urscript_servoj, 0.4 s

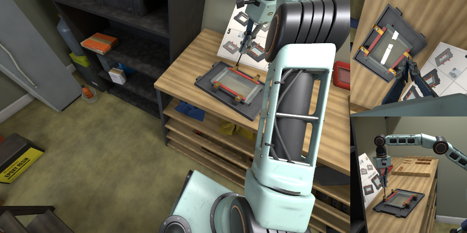R joints -24 48 -15 42 11 91 -121, 633 204 1023, 0 0 -100, 71 71 0, 4. Torso joints 271. Base. Head 30 58. Camera -21 170 1393, 46 27 -85, 51 -86 0
servoj([-0.4227, 0.8372, -0.2585, 0.7329, 0.1925, 1.5923, -2.1066])
rq_move(248)
set_torso([0.271])
set_base([0.000, 0.000, 0.0000])
set_head([0.5298, 1.0136])

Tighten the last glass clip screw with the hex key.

servoj([-0.4584, 0.8546, -0.3647, 0.7235, 0.2754, 1.6041, -1.3360])
rq_move(255)
